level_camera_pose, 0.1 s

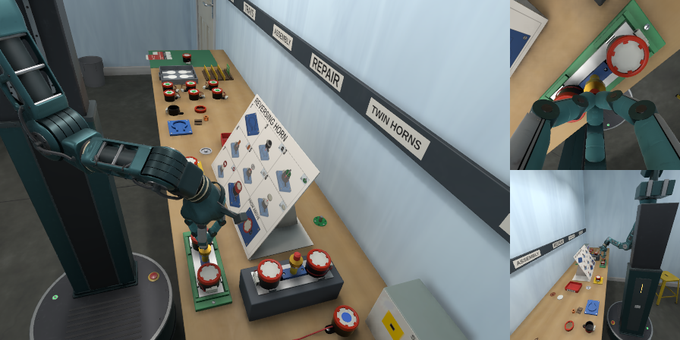R -71 582 487, 1 100 0, -85 0 -53, 0, tips 0 -8 153, 7 4 153, -7 4 154. Base. Camera 685, 5 60 79, 100 -8 0
R482646372501600500415500447000t500500500i500500500m500500500 B500500500

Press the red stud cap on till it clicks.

R482647372500600500415500447000t500507497i490494495m511494494
